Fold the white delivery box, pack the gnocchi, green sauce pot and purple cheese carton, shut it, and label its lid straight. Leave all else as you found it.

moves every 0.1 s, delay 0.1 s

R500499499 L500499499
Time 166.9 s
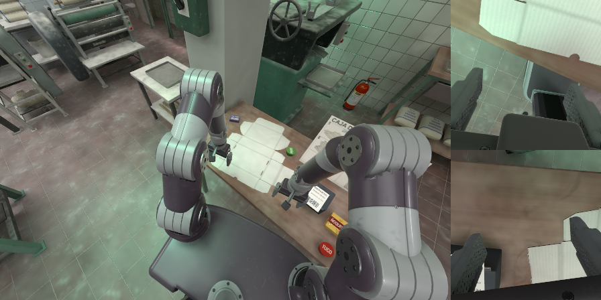C554 R567680310500600499412500547094e565556289 L496683364500600500588500452094e489561338 E528555

R500496499 L500496499
R500490499e500491500 L500489499e500491500
R500482499e500483501 L500481498e500483500
R500477499e500478500 L500477498e500478500
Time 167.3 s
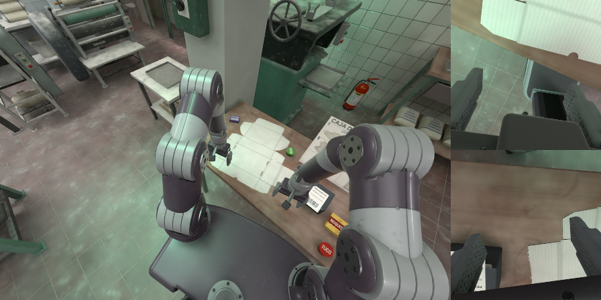C554 R567679310500600499412500547094e565557288 L496682364500600499588500452094e489561337 E528555

R500476498e500478499 L500477499e500478499
R500479498e500480500 L500479499e500480501
R500486499e501486504 L500485499e501485503
hold
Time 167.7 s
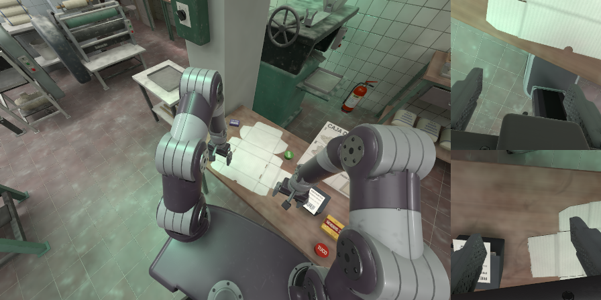C554 R567679310500600499412500547094e565556288 L496682364500600499588500452094e489561337 E528555

hold
hold
hold
hold
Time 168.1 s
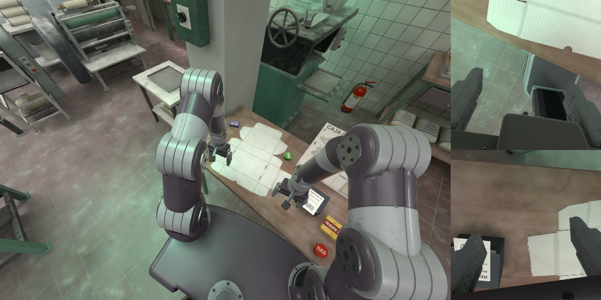C554 R567680310500600499412500547094e565556289 L496683363500600499588500452094e489560338 E528555

hold
R501500499500498500500
R503501499500494500500
R504503499501489500500
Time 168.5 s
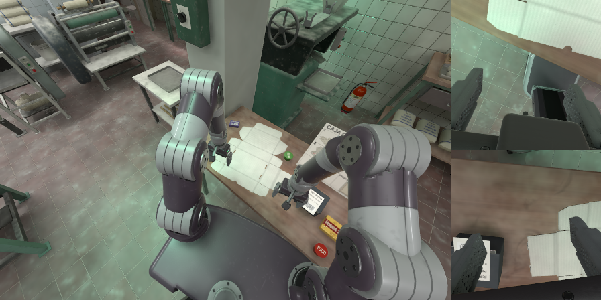C554 R567680310500600499411500545094e565556289 L496682364500600499588500452094e489560338 E528555

R506505499501483500500
R508507499501478500500
R509509498501474499500
R511510498501470499500e509508510 Le500500499
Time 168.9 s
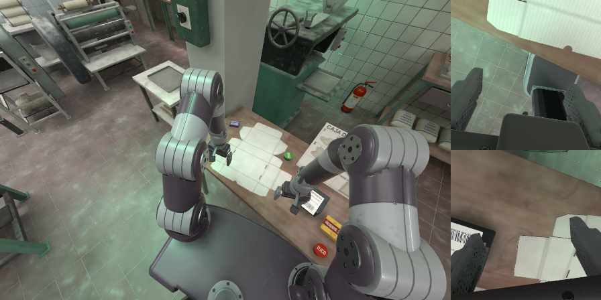C554 R570683311500600500402500518094e567558290 L496682364500600499588500452094e489560338 E528555

R512511498501466499500e511509510
R513512498501463499500e512511509
R514513497502461498500e513511509 Le500500500
R515514496502460498500
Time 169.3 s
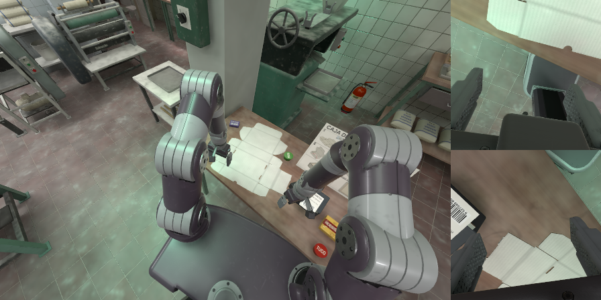C554 R576689310500600502406501466094e572563294 L496683364500600499588500452094e489561337 E528555

R514514495501459498500
R514513495501459498500
R514512495501460497500
R513511495501462497500
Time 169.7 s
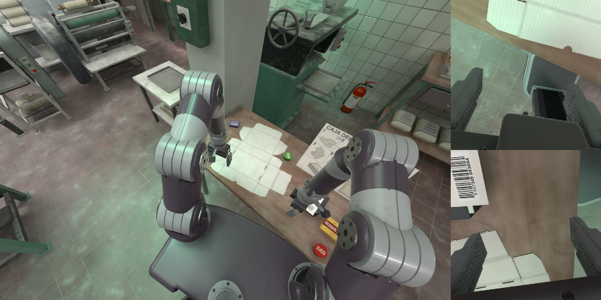C554 R582696308501600504450504414094e578570294 L496683363500600499588500452094e489562337 E528555

R512510495501465497500
R511510495500468497500e507512494
R509509495500472497500e507510497
R508507496500476497500 Le501499503
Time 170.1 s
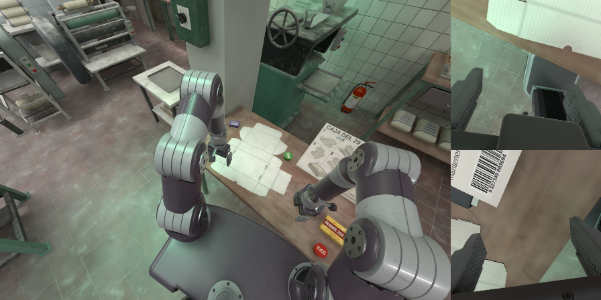C554 R587700306502600506497506400094e582574292 L496682364500600499588500452094e489561337 E528555

R506506496500479497500
R504504496500485498500
R503502497501491499500
hold
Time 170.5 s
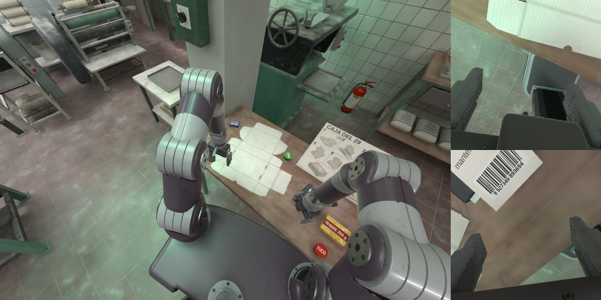C554 R589703305503600506519506402094e582577288 L496682363500600499588500452094e489560338 E528555

R500499499500499500500
hold
hold
hold
hold
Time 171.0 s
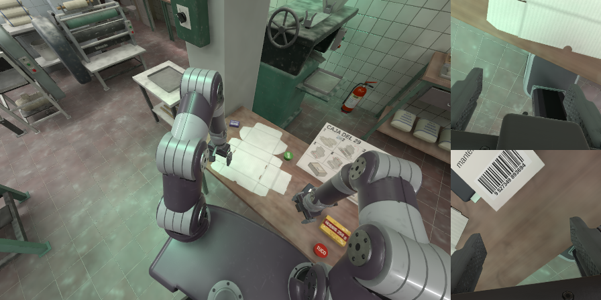C554 R589703305503600507521506402094e582577288 L496682364500600499588500452094e489560338 E528555

hold
R500499498
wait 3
L501500498500502500500
L507504494501509500500
L517509488501521500500
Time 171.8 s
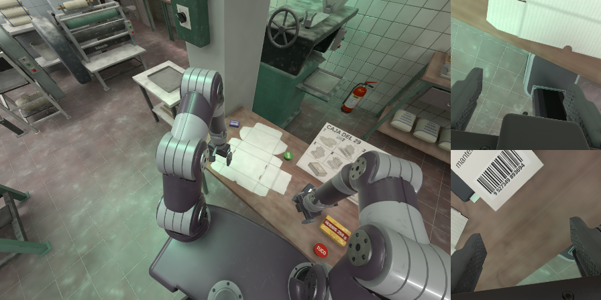C554 R589702305503600507521506402094e582577288 L496682363500600499587500451094e489560338 E528555

R500499499 L526515480501534500500
R500499499 L532519471502545499500
L535522463503554499500
L534523456503559500500
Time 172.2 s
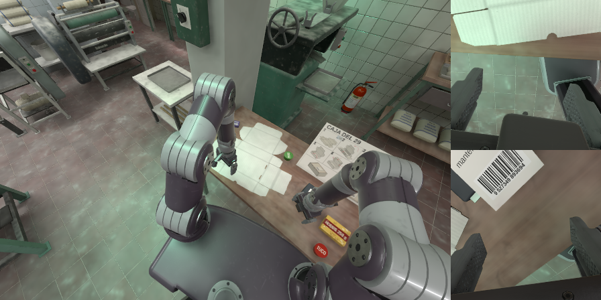C554 R589702305503600507521506402094e582577288 L508690353501600502546501411094e502566336 E528555

L530521453503561500500e537517484
L524519453503559500500e536516484
L516517456503553500500
L511512464502544499500
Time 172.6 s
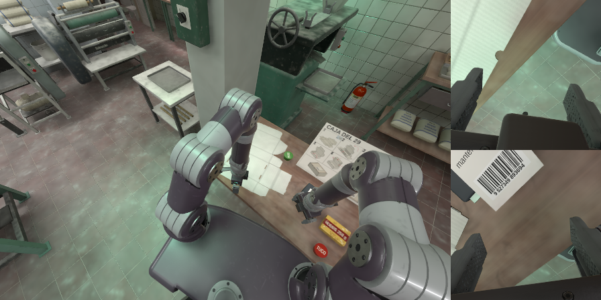C554 R589702305503600507521506402094e582577288 L519698337502600504469505405094e514571330 E528555

L506508473502533499500
L503504484501519499500
L500501493500507500500
hold
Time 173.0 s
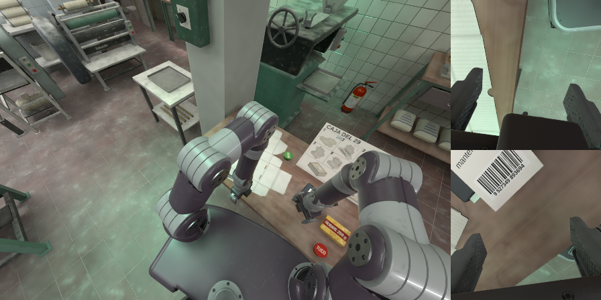C554 R589702305503600507521506402094e582577288 L522703325505600505427507432094e522576324 E528555

hold
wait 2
L499499499
hold
L499499499
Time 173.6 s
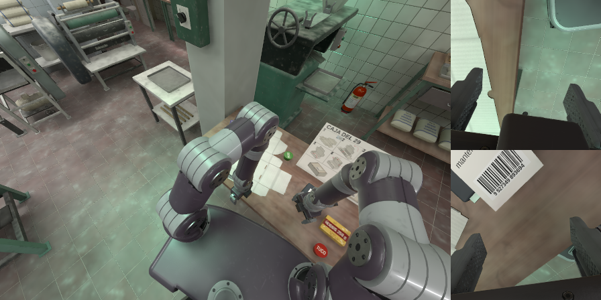C554 R589702305503600507521506402094e582577288 L522703325505600505426507433094e522576324 E528555

hold
L499499499
hold
E493500
E473499
E443497
E409496
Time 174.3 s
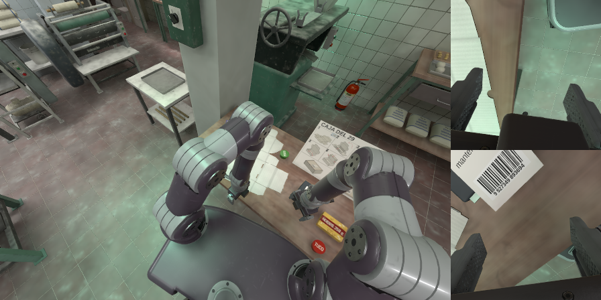C554 R585702310503600507527506404094e578577293 L516702325505600505431507428094e516575325 E524555

E381494
E360493
E351493
E353493
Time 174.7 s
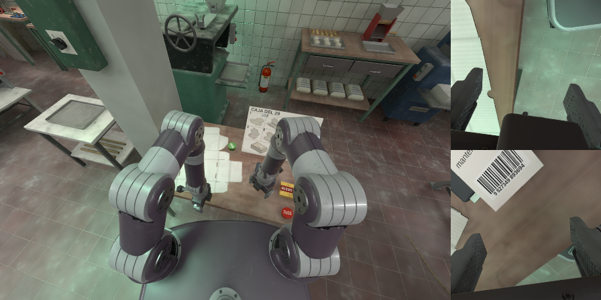C553 R536703340499600507571506430094e539577323 L469703320502600507475507403094e470576320 E495553

E367494
E391495
E423497
hold
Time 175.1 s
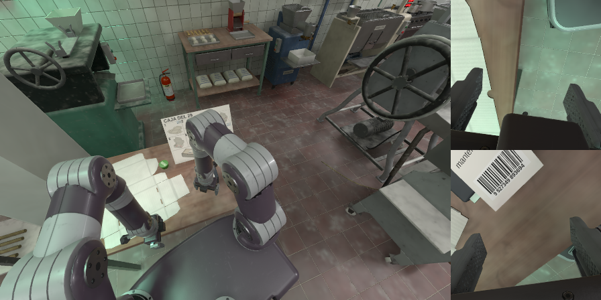C551 R474703342495600506597506478094e486578328 L428703289498600507530507405094e428576289 E463552

hold
hold
hold
hold
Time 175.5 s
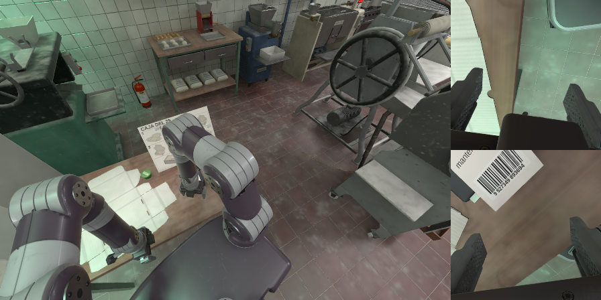C551 R463703339495600505599506488094e477578326 L423703282497600506540507408094e423576281 E457552

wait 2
B499499501
B495495505
B489488510
B483481517
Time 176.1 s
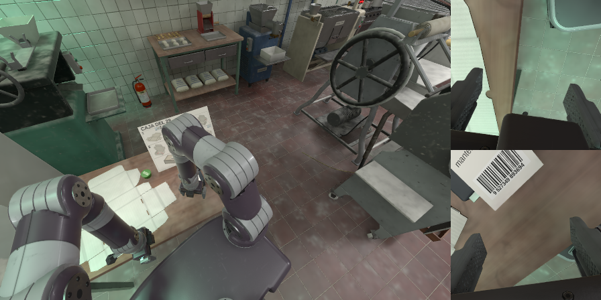C551 R464703339495600505599505488094e478578326 L424704281498600506540507408094e424576281 E457552

B478474523
B472467528
B467462532
B464457537
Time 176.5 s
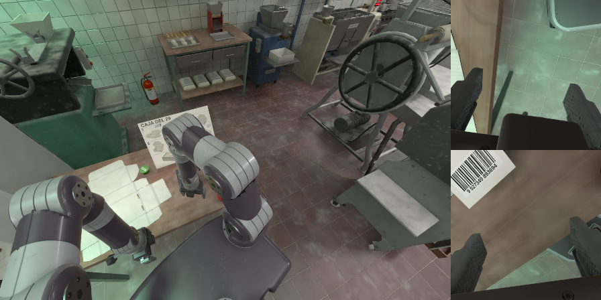C551 R464703339495600505599506488094e476578326 L424703281497600506540507408094e422576282 E457552

B461453540
B458451543
B456449545
B456447545
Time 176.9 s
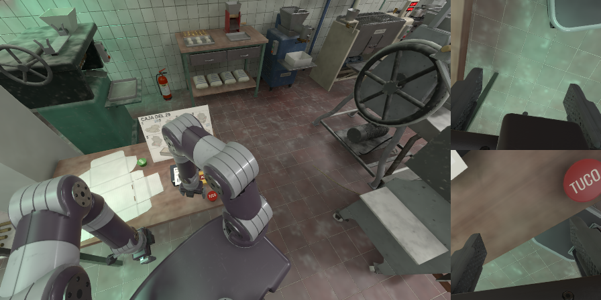C551 R464703339495600505599506488094e475578327 L423703281497600506540507408094e421576283 E457552

B457447544
B457449544
B459451542
B462455539
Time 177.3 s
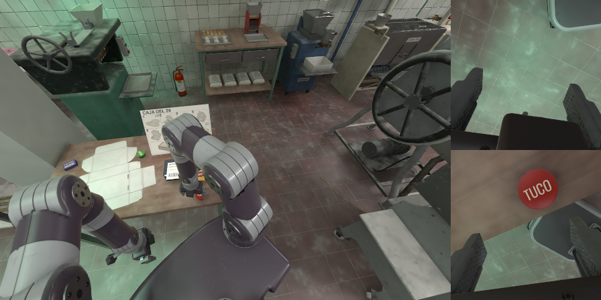C551 R463703339495600505599506488094e474578327 L422703282497600506540507408094e420576283 E457552

B465459536
B469464532
B474469527
B479476521
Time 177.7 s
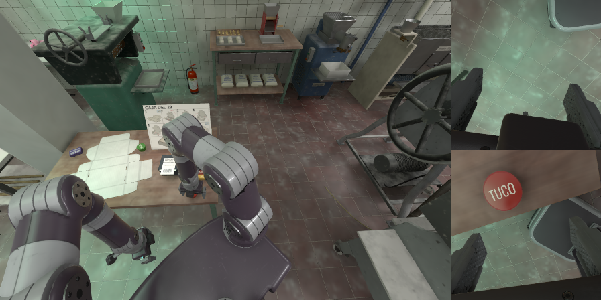C551 R463703339495600505599506488094e474578327 L422703282497600506540507408094e420576282 E457552

B485483515
B491490509
hold
B499497502
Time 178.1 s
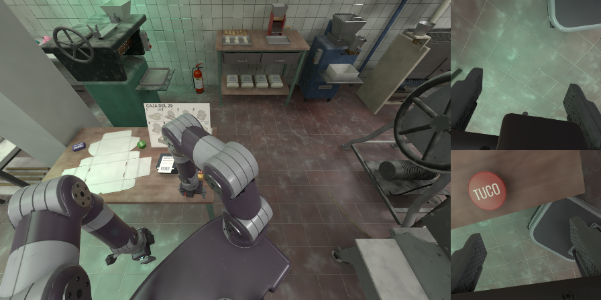C551 R462703339494600505599506488094e475578326 L422703281497600506540507408094e421576281 E457552

B499492504
B498486507
B497481510
B496476513
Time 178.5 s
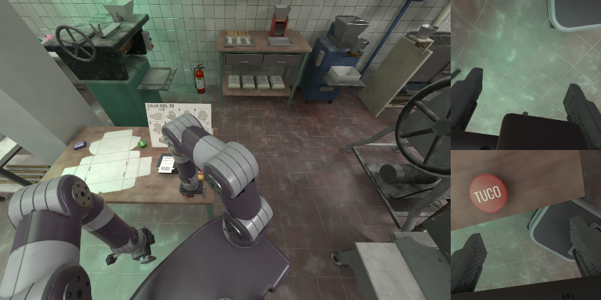C551 R464703339495600505599506488094e478578327 L423703282498600506540507408094e424576282 E457552

B495471516
B495467519
B494462522
B494458524
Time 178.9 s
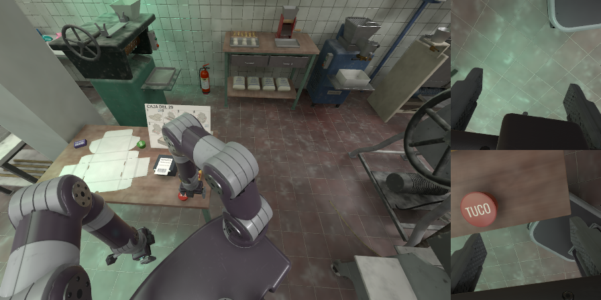C551 R463703339495600505599506488094e476578326 L423703282497600506540507408094e422576281 E457552

B493453526
B492449528
B492446530
B492443532
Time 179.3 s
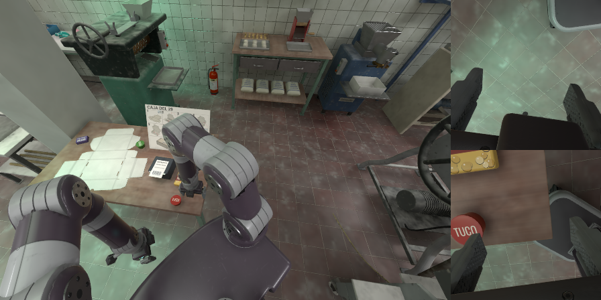C551 R463703339495600505599506488094e477578327 L423703282497600506540507408094e423576282 E457552

B492439534
B491436536
B491434537
B491432538
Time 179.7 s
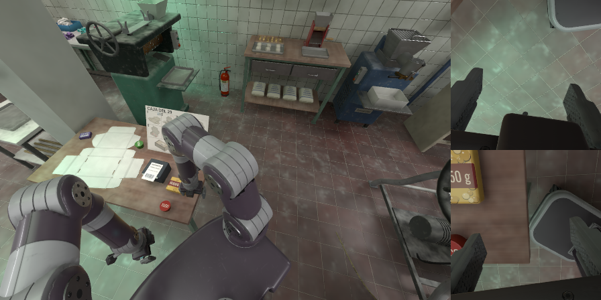C551 R463703339495600505599506488094e477578327 L423703282497600506540507408094e423576282 E457552

B490430539
B490429539
B490428540
B490427541
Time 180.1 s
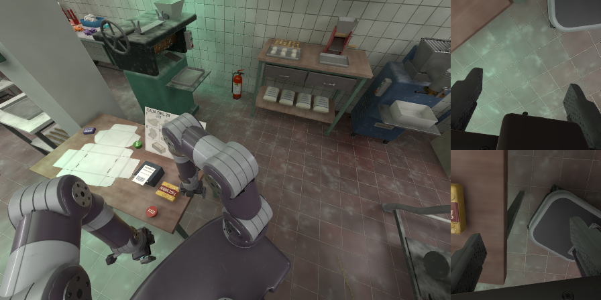C551 R463703339495600505599506488094e476578327 L423703282497600506540507408094e423576282 E457552

B490427541
B490427541
B490427541
B491428540
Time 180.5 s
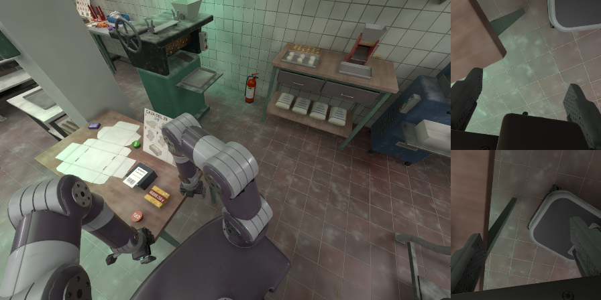C551 R463703339495600505599506488094e474578325 L423703282497600506540507408094e420576280 E457552

B491429539
B491431539
B490433538
B491435536
